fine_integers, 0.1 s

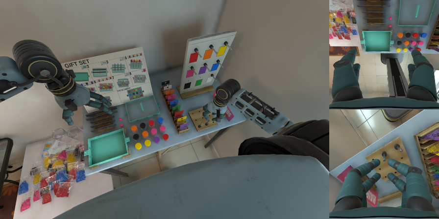R 343 -359 96, 0 0 -100, 50 87 0, 15, tips 18 -16 131, 19 16 131, -19 16 131, -19 -16 131. L 414 155 312, 0 0 -100, 0 -100 0, 112, tips 19 66 131, 19 -66 131, -19 -66 131, -19 66 131. Base. Camera 116 -22 723, 47 -16 -87, -32 -95 0
34264,-35941,9555,-8064,-30347,3,1492,1821,-1561,13120,1857,1551,13079,-1857,1555,13093,-1857,-1609,13127,41373,15543,31241,-31413,-7,26,11170,1857,6612,13103,1857,-6615,13100,-1857,-6615,13100,-1857,6616,13100,0,0,0

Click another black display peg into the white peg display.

34358,-35979,9192,-8055,-30350,-13,1505,1817,-1562,13119,1857,1594,13025,-1857,1582,13102,-1857,-1582,13149,41401,15546,31226,-31416,-9,18,11170,1857,6612,13103,1857,-6616,13100,-1857,-6616,13100,-1857,6616,13100,20,1,5
